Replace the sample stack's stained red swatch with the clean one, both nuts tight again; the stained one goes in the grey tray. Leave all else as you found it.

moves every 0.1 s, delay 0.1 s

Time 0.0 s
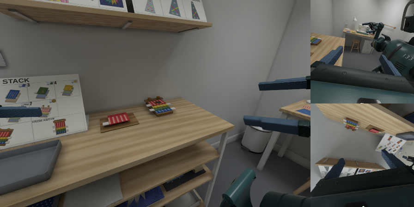C523 R557527316441530575437542434110e616581270 L440529295598507521521498402110e393583234

hold
R500498500 L500498500
R500494500e500494500 L500494500e500494500
R500488500e499488499 L500488500e500487500
R500482500e499482499 L500482500e500482500
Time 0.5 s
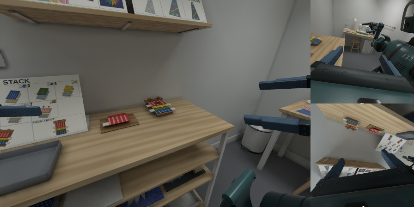C523 R557525316441530575437542434110e617579270 L440527295598507520521498402110e393581235

R500477500e501477501 L500478500e500478501
R500473500e503472504 L500473500e499475502
R500476500e502475502 L500475500e499476501
R500480500e500480500 L500480500e500480500
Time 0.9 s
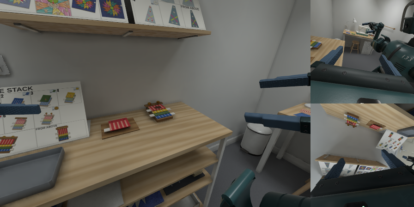C523 R555528313442530576437542435110e614581268 L437529293598507520520498402110e390584234

R500480500e500480500 L500480500e500480500
R500481500e500481500 L500481500e500481500
R500482500e499482499 L500482500e500482499
R500480500e500481500 L500481500e500481500
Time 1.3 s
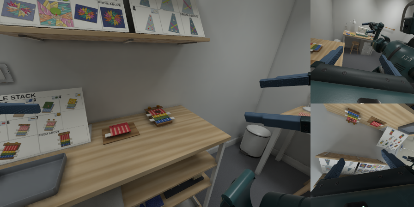C523 R560523314442530576437542435110e620577268 L443525294598507520520498402110e395579235

R500480500e500481500 L500481500e500481500
R500482500e499482499 L500481500e500481500
R500481500e500481499 L500481500e500480500
R500480500e500480500 L500480500e500481500
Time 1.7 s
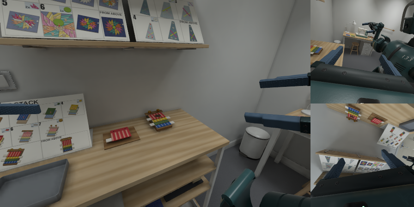C523 R559524314442530576436542435110e618579268 L442526295598507519519498402110e393581236

R500480500e500480500 L500480500e500480500
R500481500e499481500 L500481500e500480500
R500484500e498484498 L500484500e501482498
R500488500e497489496 L500489500e501486497
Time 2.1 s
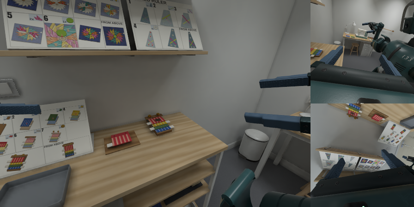C523 R558522319442530576436542435110e617576272 L441524299598507519519498402110e393578240

L500494500
hold
hold
L500499500
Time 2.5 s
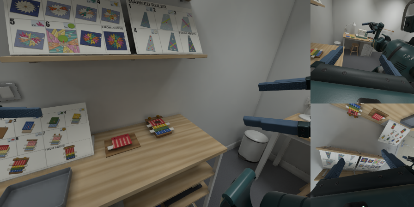C523 R556530315442530576436542435110e614584268 L439532295598507519519498402110e391585236

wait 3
R499499500500499500500
R497499500499498500500
R495499500498497500500e503494498
R493499500498497499500e504492496
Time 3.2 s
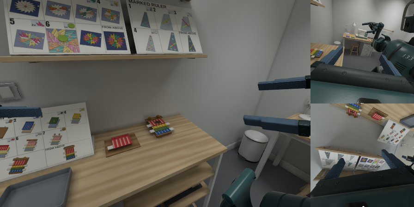C523 R555529315440530574438541433110e615582268 L439532295598507519519498402110e391585236

R492499499498496499500e504492496
R491499499497494500500e503491498
R489498500496493500500e505489497
R488498500495493500500e506486496
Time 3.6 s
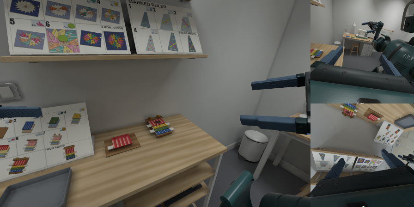C523 R551529314435534568443539427110e617578266 L439532295598507519519498402110e391585236

R486497499495492501500e506485496
R485497499495492501500e506484497
R484497500493491502500e506482498
R483497500492491503500e505480498
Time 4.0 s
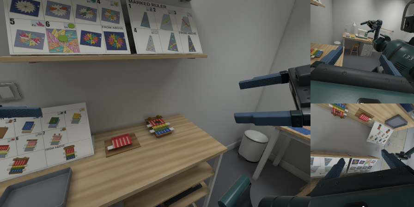C523 R545528314427539557453531418110e620570265 L439532295598507519519498402110e391585236

R482497501492491503500e505480498
R481496501491491504500e504477500
R480496502490491505500e503476502
R480496504489492505500e503475503
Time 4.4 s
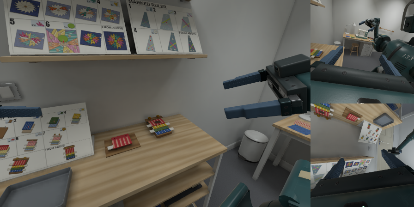C523 R537527314418542540464517408110e622560265 L439532295598507519519498402110e391585236

R480496507487492506500e503475505
R479496509486493508500e501474507
R480496511486495508500e500474507 Le500500501
R480497514485496508500e499475510
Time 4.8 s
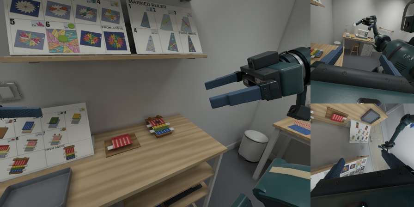C523 R528525317411539522474494404110e622548268 L439532295598507519519498402110e391585236

R480498518484498509500e498475511
R481500523483500510500e497477512
R482504526482501510500e495477514
R484508530482503509500e494479516
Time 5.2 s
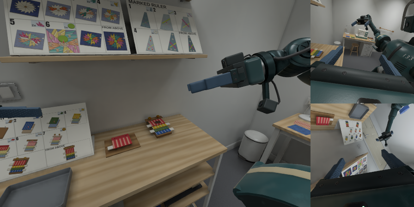C523 R522523328405531509480466408110e624536277 L442530297598507520520498402110e394583238

R485511534481506508500e494481517
R487517536481508508500e492484519
R489523540481510507500e492485519
R492529542480511506500e491487520
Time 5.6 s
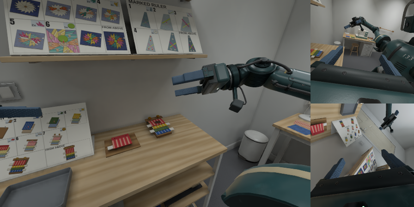C523 R512531340403521511478438424110e617530283 L439532295598507519519498402110e391585236

R495536543480513504500e490490521
R499544543480515502500e490493521
R503549543480517502500e490495521
R505546550476522506500e490503525
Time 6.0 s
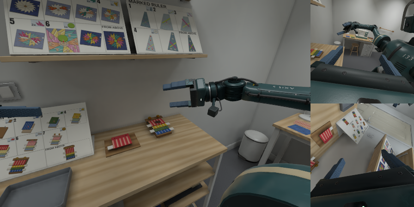C523 R510545357405521521471419448110e614527290 L439531295598507519519498402110e391585236

R507531565469530516500e490517530
R514517573465537524500e492525527
R526511567467539524500
R536509557470538521500
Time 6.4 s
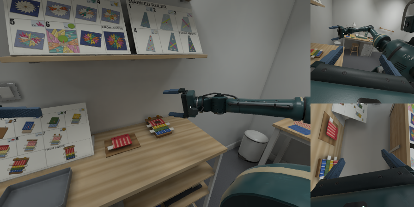C523 R518558390419518556485402509110e613533307 L442530298598507520520498402110e394583238

R540511546472536519500
R541517536472535519500
R541522526473534519500
R539525517474532518500
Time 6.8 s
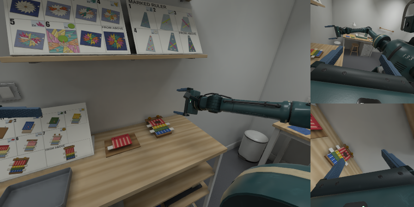C523 R535565409450530581528417548110e612538309 L442529298598507520520498402110e394583238

R536529509474530516500
R532530501475528515500
R528528495477526513500
R525525490478525511500
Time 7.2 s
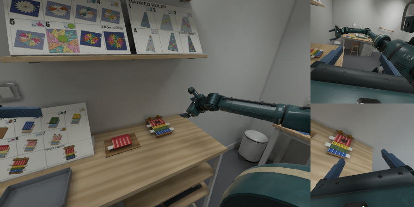C523 R546579410475552582564446554110e608543308 L439532295598507519519498402110e391585236

R523521486480523509500
R521517483482521508500
R518514482483519506500
R514512482484518505500
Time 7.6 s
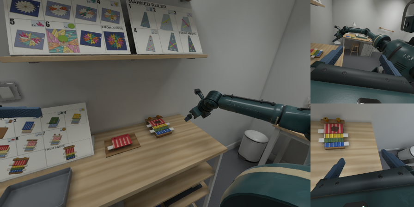C523 R557589404494575566589475537110e608546309 L439532295598507519519498402110e391585235

R511511482486516505500
R510509482488514504500
R509506483489512503500
R507504485490510502500
